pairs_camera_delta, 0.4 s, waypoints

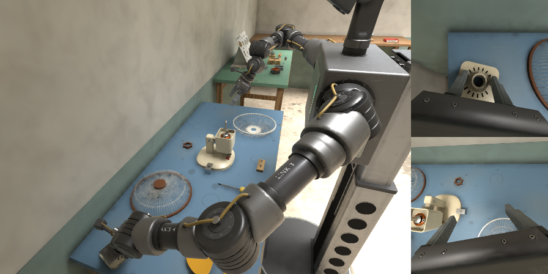R 142 -206 1211, -52 70 49, 5 -55 83, 110. L -296 362 740, -47 46 75, 61 -45 66, 52. Base. Camera 728, -3 -84 -55

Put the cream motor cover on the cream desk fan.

R: position x=+0 y=+0 z=+0 | L: position x=+3 y=-2 z=-2 grip=-31 | base forward=+0 left=+0 turn_left=+0.0
